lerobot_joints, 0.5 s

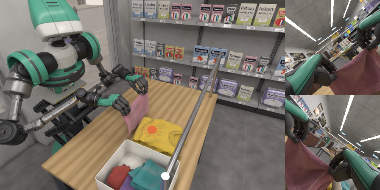R joints 41 48 -44 131 -7 -55 60, 561 -87 159, 66 17 -73, 70 18 69, 3, tips 16 39 123, 21 57 125, 4 57 125, -13 53 121, -27 55 109. L joints 21 17 -22 132 -2 -55 21, 558 78 164, 65 -17 -74, -71 18 -68, 3, tips 16 -38 124, 20 -57 125, 4 -56 125, -12 -51 122, -27 -53 109. Torso joints 171. Base. Camera 931 -614 666, -40 74 -55, 89 46 -2
{"right_j1.pos": 40.9, "right_j2.pos": 47.7, "right_j3.pos": -44.5, "right_j4.pos": 131.5, "right_j5.pos": -6.9, "right_j6.pos": -54.6, "right_j7.pos": 59.8, "right_grip.pos": 4, "right_thumb_x.pos": 15.8, "right_thumb_y.pos": 38.6, "right_thumb_z.pos": 123.2, "right_index_x.pos": 20.7, "right_index_y.pos": 56.5, "right_index_z.pos": 125.0, "right_middle_x.pos": 3.9, "right_middle_y.pos": 57.3, "right_middle_z.pos": 124.5, "right_ring_x.pos": -12.9, "right_ring_y.pos": 52.7, "right_ring_z.pos": 121.3, "right_little_x.pos": -27.0, "right_little_y.pos": 55.4, "right_little_z.pos": 109.4, "left_j1.pos": 20.5, "left_j2.pos": 16.9, "left_j3.pos": -21.6, "left_j4.pos": 131.8, "left_j5.pos": -2.5, "left_j6.pos": -54.9, "left_j7.pos": 20.9, "left_grip.pos": 3, "left_thumb_x.pos": 15.9, "left_thumb_y.pos": -38.5, "left_thumb_z.pos": 123.9, "left_index_x.pos": 20.5, "left_index_y.pos": -57.0, "left_index_z.pos": 125.4, "left_middle_x.pos": 4.2, "left_middle_y.pos": -56.4, "left_middle_z.pos": 124.8, "left_ring_x.pos": -12.3, "left_ring_y.pos": -51.3, "left_ring_z.pos": 121.5, "left_little_x.pos": -27.1, "left_little_y.pos": -53.2, "left_little_z.pos": 109.0, "t1.pos": 171.3, "forward.pos": 0.0, "left.pos": 0.0, "turn_left.pos": 0.0}

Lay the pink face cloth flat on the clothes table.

{"right_j1.pos": 37.3, "right_j2.pos": 48.5, "right_j3.pos": -45.3, "right_j4.pos": 131.3, "right_j5.pos": -8.6, "right_j6.pos": -53.2, "right_j7.pos": 60.6, "right_grip.pos": 0, "right_thumb_x.pos": 16.6, "right_thumb_y.pos": 46.9, "right_thumb_z.pos": 120.2, "right_index_x.pos": 20.4, "right_index_y.pos": 52.3, "right_index_z.pos": 123.7, "right_middle_x.pos": 4.0, "right_middle_y.pos": 55.4, "right_middle_z.pos": 123.8, "right_ring_x.pos": -12.9, "right_ring_y.pos": 52.6, "right_ring_z.pos": 121.4, "right_little_x.pos": -27.1, "right_little_y.pos": 55.3, "right_little_z.pos": 109.4, "left_j1.pos": 16.3, "left_j2.pos": 18.0, "left_j3.pos": -22.0, "left_j4.pos": 131.9, "left_j5.pos": -3.1, "left_j6.pos": -53.3, "left_j7.pos": 21.1, "left_grip.pos": 0, "left_thumb_x.pos": 16.0, "left_thumb_y.pos": -48.4, "left_thumb_z.pos": 120.5, "left_index_x.pos": 20.2, "left_index_y.pos": -51.1, "left_index_z.pos": 123.4, "left_middle_x.pos": 4.6, "left_middle_y.pos": -54.0, "left_middle_z.pos": 124.1, "left_ring_x.pos": -12.3, "left_ring_y.pos": -51.8, "left_ring_z.pos": 121.1, "left_little_x.pos": -27.1, "left_little_y.pos": -53.2, "left_little_z.pos": 109.0, "t1.pos": 171.3, "forward.pos": 0.0, "left.pos": 0.2, "turn_left.pos": 0.0}
